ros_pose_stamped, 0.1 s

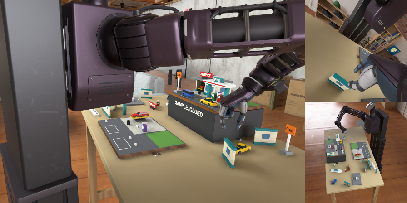R 378 -196 966, 0 1 -100, -77 63 0, 15, tips 12 20 105, 13 58 106, 6 36 62, -8 34 55, -18 33 50. Base. Camera -191 -519 1187, 62 75 -25, 78 -63 3
pose: {position: {x: 0.3782, y: -0.1962, z: 0.9661}, orientation: {x: -0.429, y: 0.903, z: 0.002, w: 0.003}}
gripper: {position: 0.0149}
thumb: {thumb_x: 0.0122, thumb_y: 0.0197, thumb_z: 0.1048}
index: {index_x: 0.0128, index_y: 0.0581, index_z: 0.1057}
middle: {middle_x: 0.0057, middle_y: 0.0362, middle_z: 0.0620}
ring: {ring_x: -0.0080, ring_y: 0.0338, ring_z: 0.0554}
little: {little_x: -0.0181, little_y: 0.0326, little_z: 0.0500}
base: {forward: 0.0000, left: 0.0000, turn_left: 0.000}

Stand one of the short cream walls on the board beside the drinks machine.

pose: {position: {x: 0.3804, y: -0.2008, z: 0.9643}, orientation: {x: -0.430, y: 0.903, z: -0.001, w: 0.002}}
gripper: {position: 0.0147}
thumb: {thumb_x: 0.0124, thumb_y: 0.0196, thumb_z: 0.1048}
index: {index_x: 0.0124, index_y: 0.0573, index_z: 0.1054}
middle: {middle_x: 0.0056, middle_y: 0.0362, middle_z: 0.0621}
ring: {ring_x: -0.0080, ring_y: 0.0330, ring_z: 0.0548}
little: {little_x: -0.0179, little_y: 0.0326, little_z: 0.0501}
